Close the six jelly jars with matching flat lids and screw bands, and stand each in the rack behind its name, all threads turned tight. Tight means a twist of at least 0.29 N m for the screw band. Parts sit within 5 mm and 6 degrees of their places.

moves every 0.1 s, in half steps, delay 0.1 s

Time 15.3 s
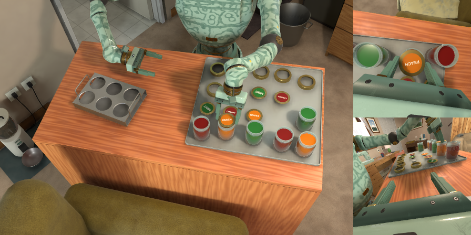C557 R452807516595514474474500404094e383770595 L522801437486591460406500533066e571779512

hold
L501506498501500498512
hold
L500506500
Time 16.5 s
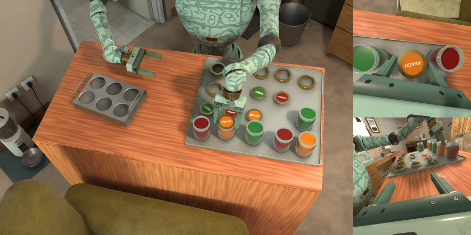C557 R452807516595514474474500404094e383770595 L522806435486591460406500533078e569780512

L502544501
L502534501
L502520501
hold
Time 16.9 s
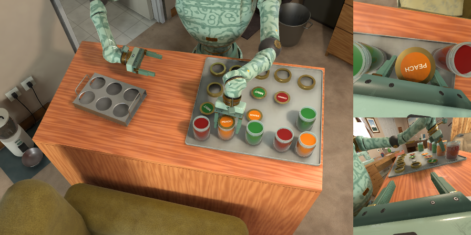C557 R452807516595514474474500404094e383770595 L522815435486591460406500533078e571785513

hold
L501500503499500502478
hold
L500500500500500500500
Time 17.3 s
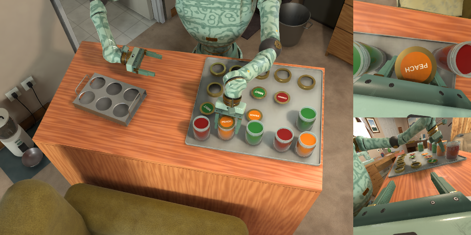C557 R452807516595514474474500404094e383770595 L522815435485590460406500533067e571786513

hold
L502496501
L502486501
L502472501
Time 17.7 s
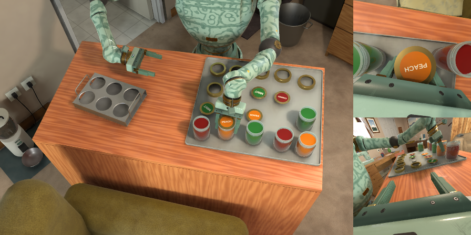C557 R452807516595514474474500404094e383770595 L522815435486591460406500533068e571786513

L499460502
L499456502
L499470502
hold
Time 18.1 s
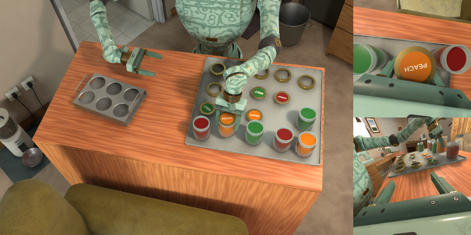C557 R452807516596514474474500404094e383770595 L522808435486591460406500533068e570783513

hold
hold
L495496517500502500500
L488494536500506500500
L479494556499508502500
